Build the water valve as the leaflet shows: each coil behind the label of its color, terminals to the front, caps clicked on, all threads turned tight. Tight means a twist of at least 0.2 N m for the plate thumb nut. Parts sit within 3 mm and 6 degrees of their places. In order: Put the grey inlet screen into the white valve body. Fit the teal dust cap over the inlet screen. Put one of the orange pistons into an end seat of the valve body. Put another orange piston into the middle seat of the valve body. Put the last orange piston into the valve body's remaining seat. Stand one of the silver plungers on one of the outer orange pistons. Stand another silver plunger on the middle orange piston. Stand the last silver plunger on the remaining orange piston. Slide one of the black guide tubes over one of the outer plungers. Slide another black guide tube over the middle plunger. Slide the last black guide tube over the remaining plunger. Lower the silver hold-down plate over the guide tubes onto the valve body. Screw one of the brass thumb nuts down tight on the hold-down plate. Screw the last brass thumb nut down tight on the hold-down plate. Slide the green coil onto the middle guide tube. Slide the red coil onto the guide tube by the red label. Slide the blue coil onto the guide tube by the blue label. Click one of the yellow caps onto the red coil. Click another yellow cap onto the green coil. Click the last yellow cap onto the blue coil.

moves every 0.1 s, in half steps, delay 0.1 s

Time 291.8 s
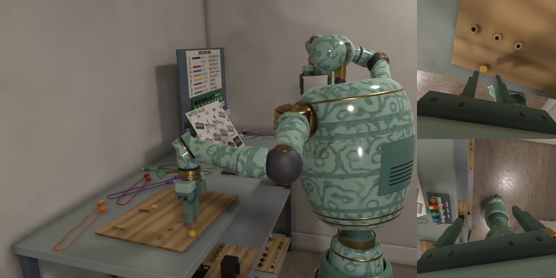C514 R625558661500600499600500493110e692527657 L483625495500600500537500593034e543572454

L500512498
hold
hold
hold
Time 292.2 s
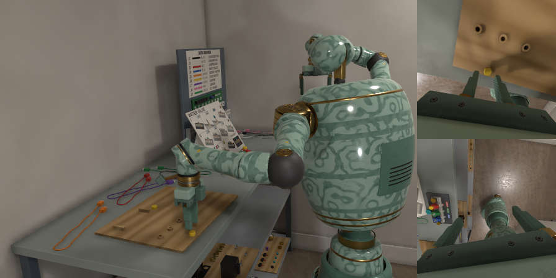C514 R625558661500600499600500493110e692527657 L483628494500600499537501593034e543574454

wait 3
L500510502
L499520504
L498522501
L500522500
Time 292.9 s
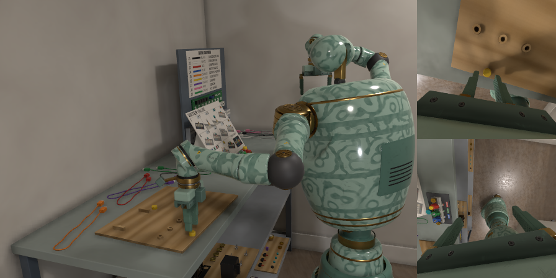C514 R625558661500600499600500493110e692527657 L482630494500600499537501593034e543575455

L500518500e501516502
L500514500e504514501
Le504512501
hold
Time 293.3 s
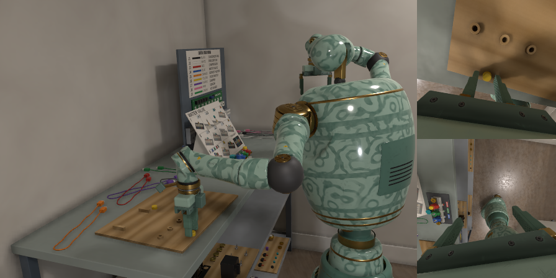C514 R625558661500600499600500493110e692527657 L482634494500600499537501593034e543578455

hold
L500500500500500500466
hold
hold
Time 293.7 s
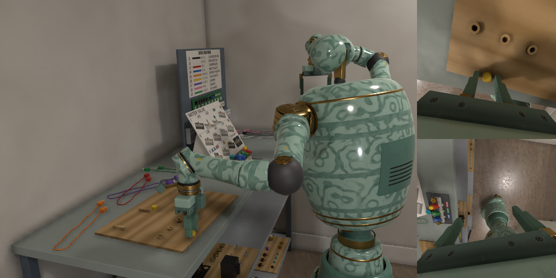C514 R625558661500600499600500493110e692527657 L482635494500600499537501593020e543579455

hold
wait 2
L502482500
L504462509
L517460549
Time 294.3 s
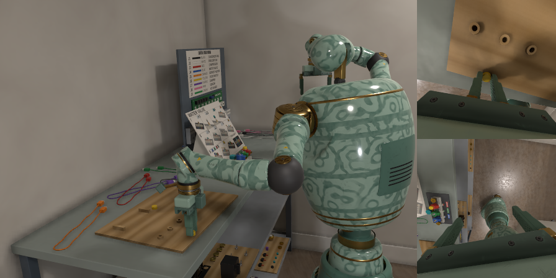C514 R625558661500600499600500493110e692527657 L482633494500600499537501593019e543578455

L531470592e459468509
L538478614e442474517
L541482621e428472526
L543482621502500499500e417474538
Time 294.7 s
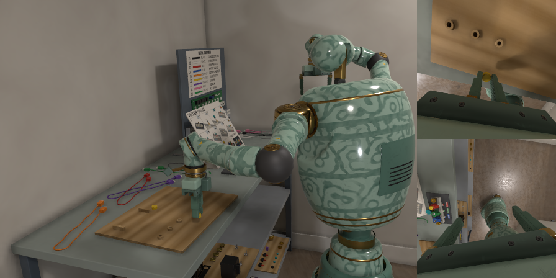C514 R625558661500600499600500493110e692527657 L488626511499600498537502593019e535570457

L543482621e407480552
L540484623e400482566
L540484623e395482584
L542482623502500499500e399482601
